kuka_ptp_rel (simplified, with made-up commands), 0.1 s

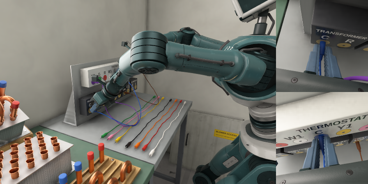R joints 108 5 -108 74 -110 65 -103, 632 24 1066, 68 1 -73, 1 -100 0, 11. L joints 104 42 -126 94 -127 40 -106, 626 233 935, 68 -3 -73, -6 -100 -1, 11. Torso joints 393. Base. Camera 118 815 1253, 42 -86 -30, -89 -45 2

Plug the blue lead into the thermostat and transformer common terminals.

R: PTP_REL {A1 0.39, A2 0.51, A3 0.01, A4 1.54, A5 -0.29, A6 0.41, A7 0.98}
R: GRIP(0.0)
L: PTP_REL {A1 0.24, A2 0.51, A3 0.04, A4 1.13, A5 -0.44, A6 0.51, A7 0.41}
L: GRIP(0.2)
